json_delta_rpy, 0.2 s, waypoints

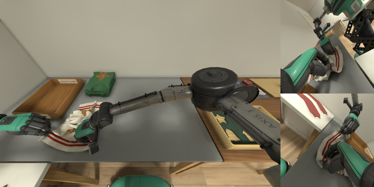R 313 236 16, 0 7 -100, -5 100 7, 25, tips 15 29 123, 21 69 125, 4 69 125, -13 70 122, -28 72 109. L 320 425 65, 4 -43 -90, -7 90 -43, 0, tips 16 -46 121, 20 -57 125, 4 -56 124, -13 -52 122, -28 -54 109. Base. Head 0 36. Camera 149 0 481, 71 0 -70, 0 -100 0

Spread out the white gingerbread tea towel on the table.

{"right": {"position": {"x": 0.2, "y": -0.9, "z": -3.2}, "rotation": {"roll": -0.1, "pitch": 0.0, "yaw": 0.0}, "grip": 0.33, "thumb": {"thumb_x": 0.1, "thumb_y": -8.2, "thumb_z": 1.2}, "index": {"index_x": 0.0, "index_y": -0.2, "index_z": -0.1}, "middle": {"middle_x": 0.0, "middle_y": -1.9, "middle_z": 0.0}, "ring": {"ring_x": 0.0, "ring_y": -1.3, "ring_z": 0.0}, "little": {"little_x": 1.0, "little_y": -1.0, "little_z": 0.0}}, "left": {"position": {"x": 0.3, "y": 0.1, "z": -0.3}, "thumb": {"thumb_x": 2.3, "thumb_y": -14.9, "thumb_z": -7.4}, "index": {"index_x": -0.3, "index_y": 13.4, "index_z": -5.2}, "middle": {"middle_x": -0.1, "middle_y": 3.5, "middle_z": -1.5}, "ring": {"ring_x": 0.0, "ring_y": 0.1, "ring_z": 0.0}, "little": {"little_x": 0.1, "little_y": 0.0, "little_z": 0.0}}}
